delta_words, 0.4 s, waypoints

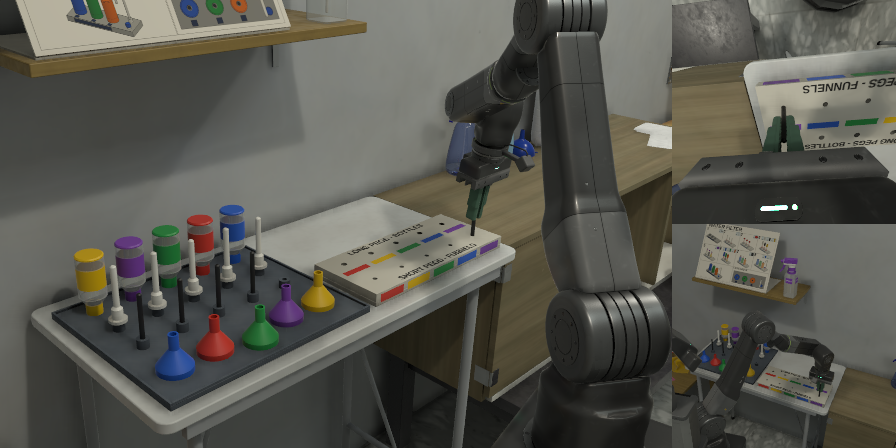R 289 565 1409, -10 99 10, -72 0 -70, 7. Base. Camera 641, 1 39 92, 100 -2 0

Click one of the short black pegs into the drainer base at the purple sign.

R left 1 down 7 tipaway 0 close 7 B500500500
